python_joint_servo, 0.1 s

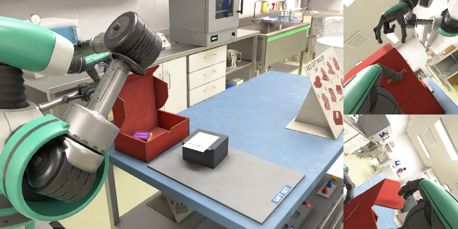R joints 145 0 -95 110 61 -93 87, 435 130 1129, 60 -21 -77, 79 31 53, 70, tips 15 4 125, 24 89 125, 6 89 126, -9 40 66, -21 39 60. L joints 40 57 -21 83 150 -87 -82, 475 238 963, -4 -80 -60, 1 60 -80, 91, tips 15 7 125, 23 -97 127, 6 -101 126, -10 -40 66, -21 -39 60. Torso joints 192. Base. Camera -138 -721 1424, 64 66 -39, 70 -71 -3
right.servo_j([2.537, 0.006, -1.664, 1.915, 1.069, -1.631, 1.527])
right.gripper.move(0.070)
right.move_thumb(0.015, 0.004, 0.125)
right.move_index(0.024, 0.089, 0.125)
right.move_middle(0.006, 0.089, 0.126)
right.move_ring(-0.009, 0.040, 0.066)
right.move_little(-0.021, 0.039, 0.060)
left.servo_j([0.696, 0.995, -0.375, 1.443, 2.618, -1.517, -1.440])
left.gripper.move(0.091)
left.move_thumb(0.015, 0.007, 0.125)
left.move_index(0.023, -0.097, 0.127)
left.move_middle(0.006, -0.101, 0.126)
left.move_ring(-0.010, -0.040, 0.066)
left.move_little(-0.021, -0.039, 0.060)
torso.move(0.192)
base.move(0.000, 0.000, 0.000)

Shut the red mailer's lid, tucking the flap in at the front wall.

right.servo_j([2.534, 0.021, -1.671, 1.937, 1.064, -1.630, 1.536])
right.move_index(0.024, 0.090, 0.125)
right.move_middle(0.006, 0.090, 0.126)
right.move_little(-0.021, 0.039, 0.059)
left.servo_j([0.668, 0.994, -0.357, 1.467, 2.609, -1.484, -1.440])
left.move_index(0.024, -0.101, 0.125)
left.move_little(-0.022, -0.039, 0.060)
